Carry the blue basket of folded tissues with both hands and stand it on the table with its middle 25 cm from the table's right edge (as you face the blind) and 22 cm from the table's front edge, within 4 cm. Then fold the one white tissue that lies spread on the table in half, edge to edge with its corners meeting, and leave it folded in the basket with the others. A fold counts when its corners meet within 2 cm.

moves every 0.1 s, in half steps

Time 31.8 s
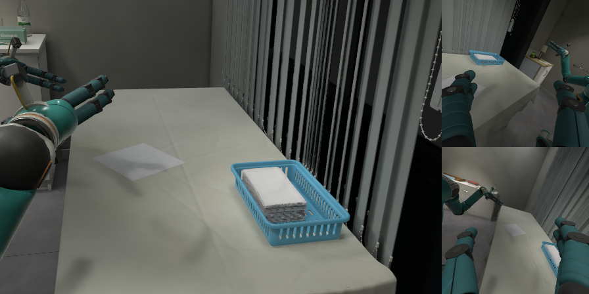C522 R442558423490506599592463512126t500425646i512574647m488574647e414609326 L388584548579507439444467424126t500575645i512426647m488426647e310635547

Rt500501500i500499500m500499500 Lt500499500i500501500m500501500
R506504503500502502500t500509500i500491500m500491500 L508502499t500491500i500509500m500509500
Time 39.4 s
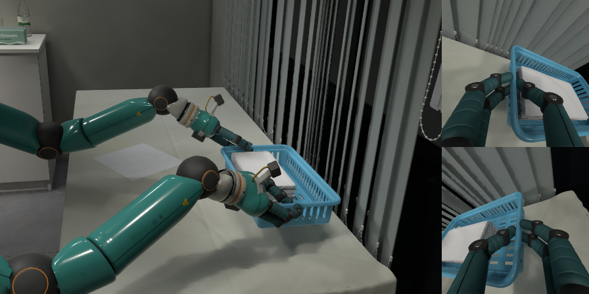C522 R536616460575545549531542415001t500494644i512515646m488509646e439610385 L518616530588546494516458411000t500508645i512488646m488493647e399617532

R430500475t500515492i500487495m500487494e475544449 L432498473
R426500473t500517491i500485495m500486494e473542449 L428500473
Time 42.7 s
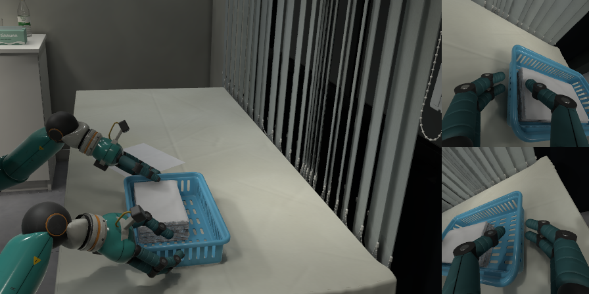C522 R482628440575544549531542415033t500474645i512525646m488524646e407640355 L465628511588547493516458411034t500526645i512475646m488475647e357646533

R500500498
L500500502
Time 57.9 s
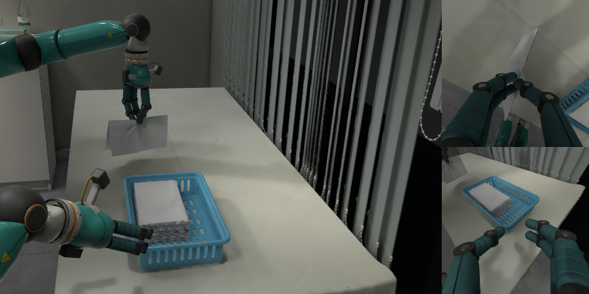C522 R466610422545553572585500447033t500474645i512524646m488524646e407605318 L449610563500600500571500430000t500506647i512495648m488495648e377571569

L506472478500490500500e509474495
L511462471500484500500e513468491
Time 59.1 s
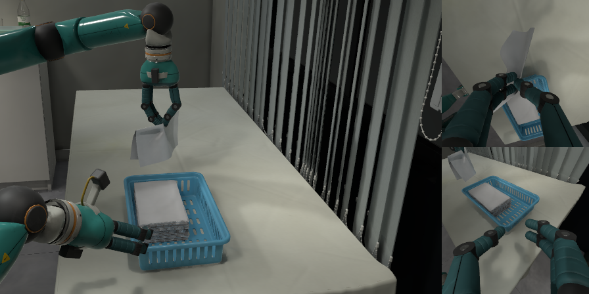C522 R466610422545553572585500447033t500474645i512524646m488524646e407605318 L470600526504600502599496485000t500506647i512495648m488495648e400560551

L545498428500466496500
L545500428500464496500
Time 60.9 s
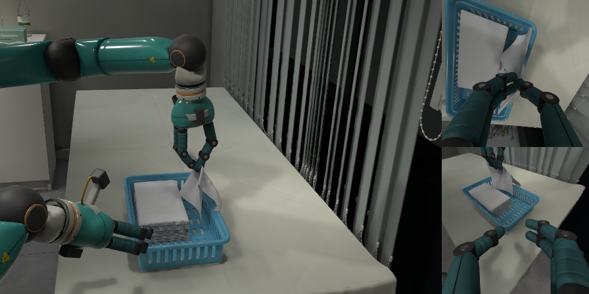C522 R466610422545553572585500447033t500474645i512524646m488524646e407605318 L491608488510599508589488544000t500506647i512495648m488495648e419562516

hold
hold
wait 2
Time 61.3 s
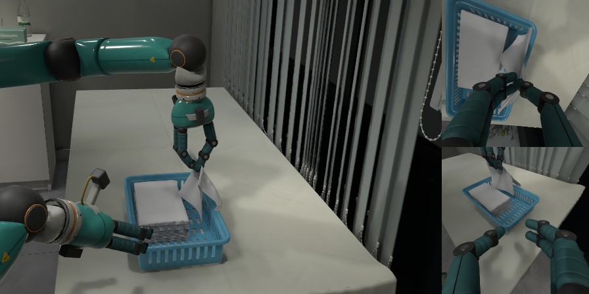C522 R466610422545553572585500447033t500474645i512524646m488524646e407605318 L491608488510599508589488544000t500506647i512495648m488495648e419562516

hold
hold
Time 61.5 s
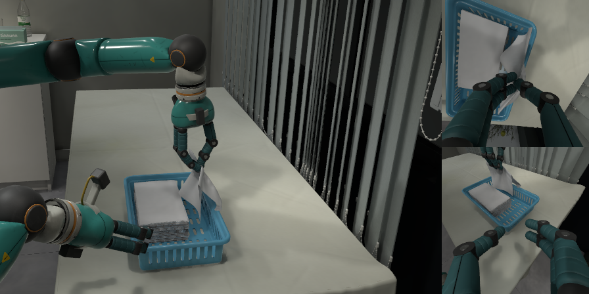C522 R466610422545553572585500447033t500474645i512524646m488524646e407605318 L491608488510599508589488544000t500506647i512495648m488495648e419562516

hold
hold
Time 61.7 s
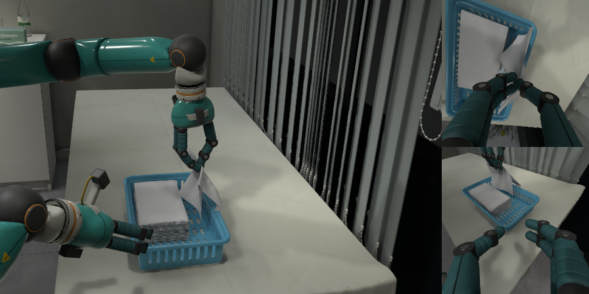C522 R466610422545553572585500447033t500474645i512524646m488525646e407605318 L491608488510599508589488544000t500506647i512495648m488495648e419562516

hold
hold
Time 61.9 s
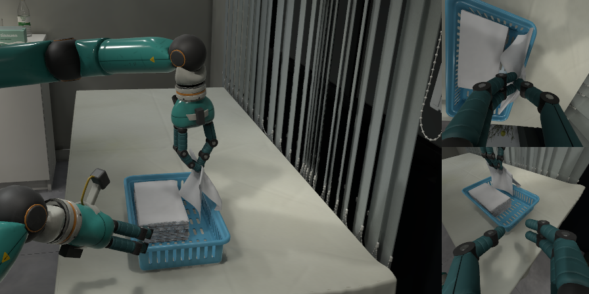C522 R466610422545553572585500447033t500474645i512524646m488525646e407605318 L491608488510599508589488544000t500506647i512495648m488495648e419562516

hold
hold
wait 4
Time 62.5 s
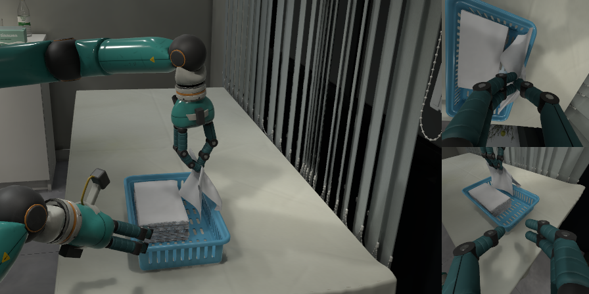C522 R466610422545553572585500447033t500474645i512524646m488524646e407605318 L491608488510599508589488544000t500506647i512495648m488495648e419562516

L500500500502502498500
L498500500503506494500
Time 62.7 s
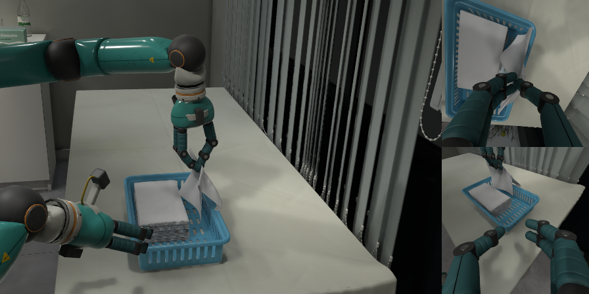C522 R466610422545553572585500447033t500474645i512524646m488524646e407605318 L491608487511599509590486542000t500506647i512495648m488495648e419562516

L498502500501512488500
L496506502502516484500
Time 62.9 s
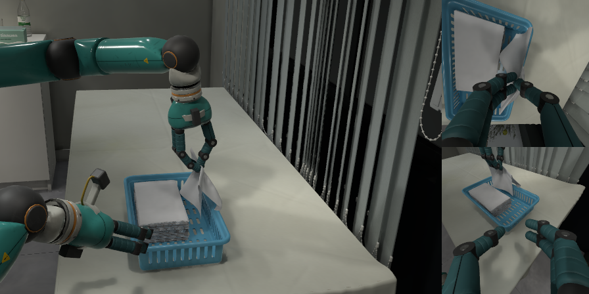C522 R466610422545553572585500447033t500474645i512524646m488524646e407605318 L491609487517598508591481537000t500506647i512495648m488495648e418563519

L492508499504514482500
L488508497502510482500
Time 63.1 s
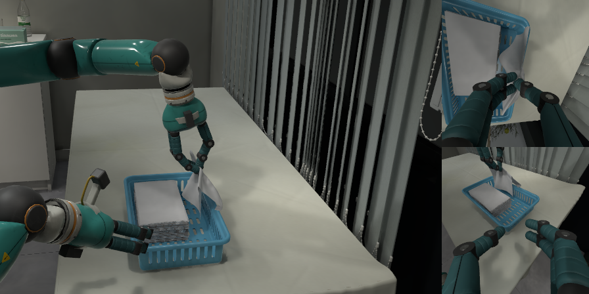C522 R466610422545553572585500447033t500474645i512524646m488524646e407605318 L490609487524597509591474533000t500506647i512495648m488495648e417564525

L486510497501504486500
L490506497501500492500
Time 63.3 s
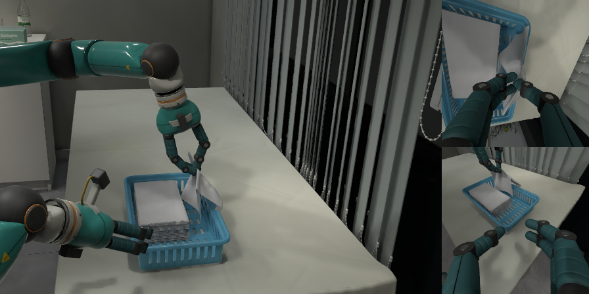C522 R466610422545553572585500447033t500474645i512524646m488524646e407605318 L488610487529595509590470532000t500506647i512495648m488495648e415565529

hold
hold
hold
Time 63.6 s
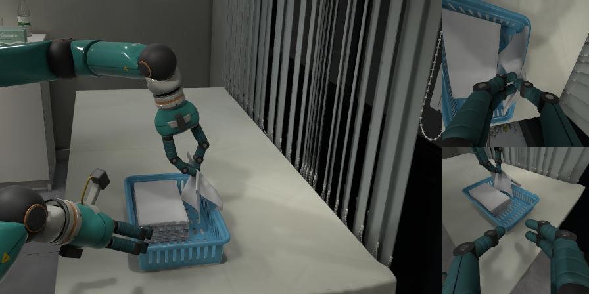C522 R466610422545553572585500447033t500474645i512524646m488524646e407605318 L488610487529595509590470532000t500506647i512495648m488495648e415565529

hold
hold
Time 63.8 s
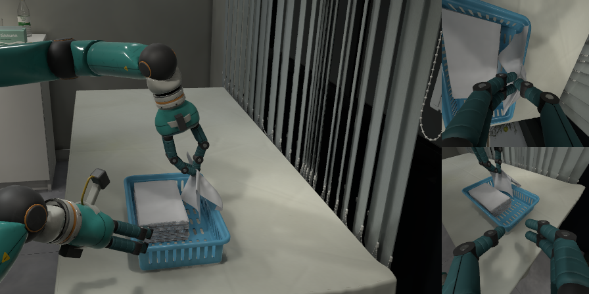C522 R466610422545553572585500447033t500474645i512524646m488525646e407605318 L488610487529595509590470532000t500506647i512495648m488495648e415565529

hold
hold
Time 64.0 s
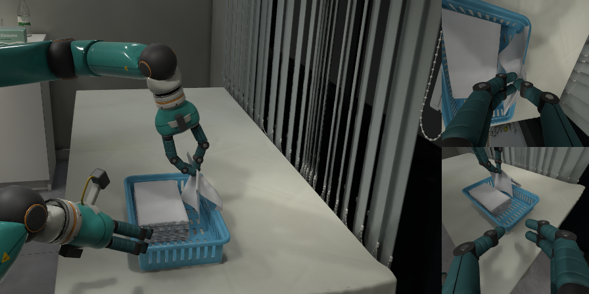C522 R466610422545553572585500447033t500474645i512524646m488524646e407605318 L488610487529595509590470532000t500506647i512495648m488495648e415565529

hold
hold
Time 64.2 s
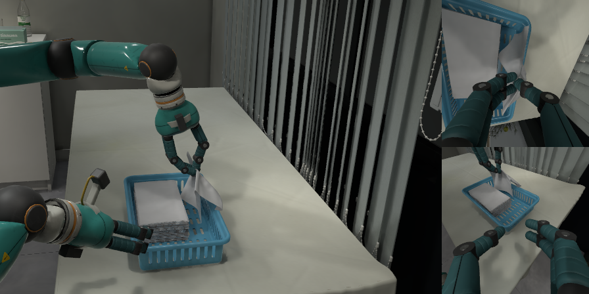C522 R466610422545553572585500447033t500474645i512524646m488524646e407605318 L488610487529595509590470532000t500506647i512495648m488495648e415565529

hold
hold
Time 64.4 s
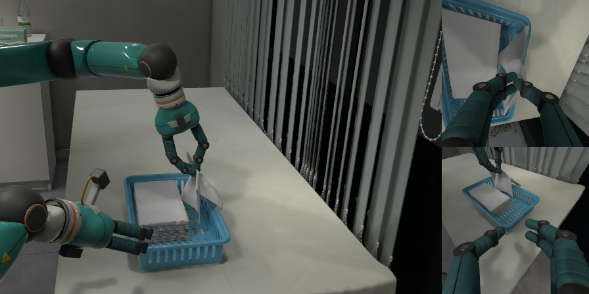C522 R466610422545553572585500447033t500474645i512524646m488524646e407605318 L488610487529595509590470532000t500506647i512495648m488495648e415565529

hold
hold
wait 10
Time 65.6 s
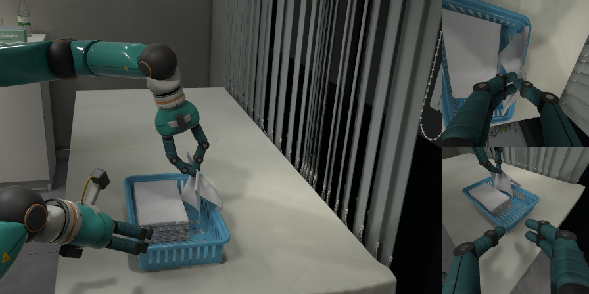C522 R466610422545553572585500447033t500474645i512524646m488524646e407605318 L488610487529595509590470532000t500506647i512495648m488495648e415565529

L492500499500500496500
L484500496501498492500
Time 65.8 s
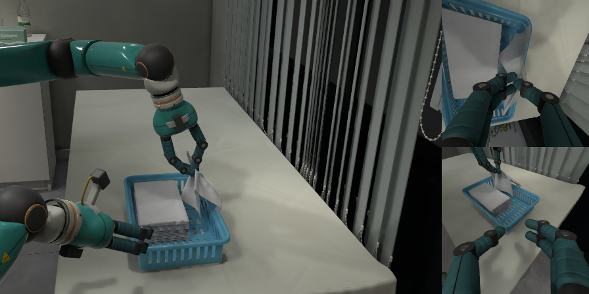C522 R467610422545553572585500447033t500474645i512524646m488524646e407605318 L487610487531595509589468532000t500506647i512495648m488495648e415565530

L476500496501496486500
L467502493502496482500
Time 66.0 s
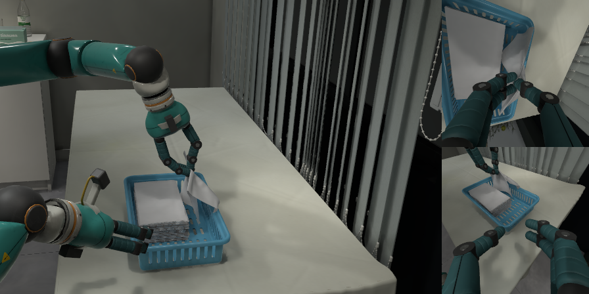C522 R466610422545553572585500447033t500474645i512524646m488524646e407605318 L484610486536593511586462533000t500506647i512495648m488495648e413565533

L461504490502496480500
L461508490504496478500
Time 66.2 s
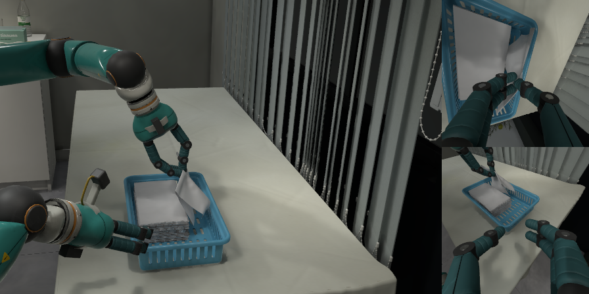C522 R466610422545553572585500447033t500474645i512524646m488524646e407605318 L480611485544589512583455534000t500506647i512495648m488495648e411566537

L461512490504496478500
L459514490504496478500
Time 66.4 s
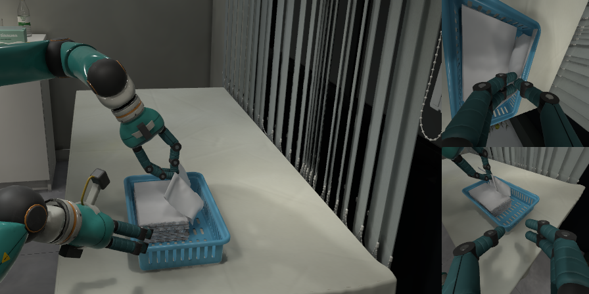C522 R466610422545553572585500447033t500474645i512524646m488524646e407605318 L476612484551585514578447535000t500506647i512495648m488495648e409567540

L461518492504496478500
L465522491504496480500
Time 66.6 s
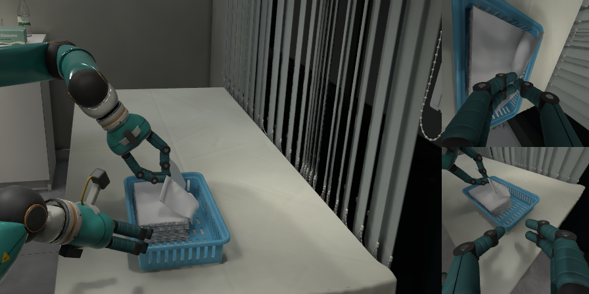C522 R466610422545553572585500447033t500474645i512524646m488524646e407605318 L471614483558580516573441535000t500506647i512495648m488495648e408569542

L469524491502496482500
L471524493502496482500
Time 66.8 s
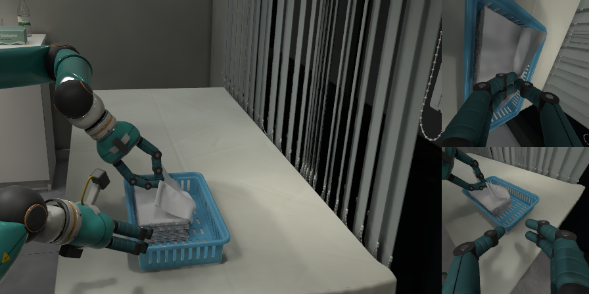C522 R466610422545553572585500447033t500474645i512524646m488524646e407605318 L468617482563576518568435536000t500506647i512495648m488495648e408571543

L474522495503498486500
L478520494503500490500
